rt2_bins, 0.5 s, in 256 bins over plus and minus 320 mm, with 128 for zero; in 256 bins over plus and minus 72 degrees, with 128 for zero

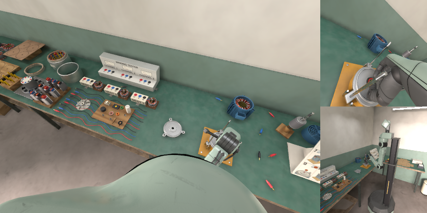R 509 -203 69, 2 0 -100, 87 -50 1, 5, tips 23 38 128, 24 73 130, 8 53 89, -13 49 79. Base. Head 19 54. Camera 99 24 848, 55 19 -81, 33 -94 0

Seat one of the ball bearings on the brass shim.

0 128 128 128 128 128 128 255 128 129 128 128 127 128 128 128 128 128 128 128 128 128 128 128 128
